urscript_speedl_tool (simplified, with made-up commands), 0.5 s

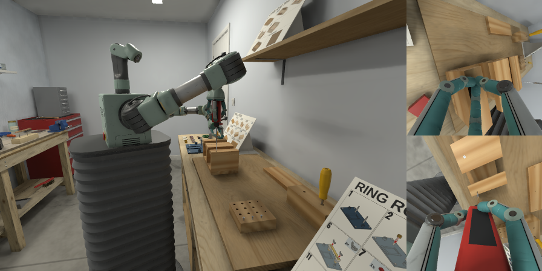R 58 139 986, -4 100 -4, 74 0 -67, 33, tips 0 -19 144, 29 -1 143, -18 19 146. L 117 302 1259, 39 70 -60, 38 -72 -58, 0, tips 0 10 146, 5 -2 144, -8 -1 145. Base. Camera 462, 0 22 97, 100 1 0

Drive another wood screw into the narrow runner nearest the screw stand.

right: speedl(in_tool([0.002, 0.000, 0.021, 0.00, 0.00, 0.00]), a=5)
right: rq_move(222)
right: set_thumb([0.000, 0.000, 0.000])
right: set_index([0.000, 0.000, 0.000])
right: set_middle([0.000, 0.000, 0.000])
left: speedl(in_tool([0.000, 0.000, 0.000, 0.00, 0.00, 0.00]), a=5)
left: rq_move(255)
left: set_thumb([0.000, 0.000, 0.000])
left: set_index([0.000, 0.000, 0.000])
left: set_middle([0.000, 0.000, 0.000])
set_base([0.000, 0.000, 0.000])
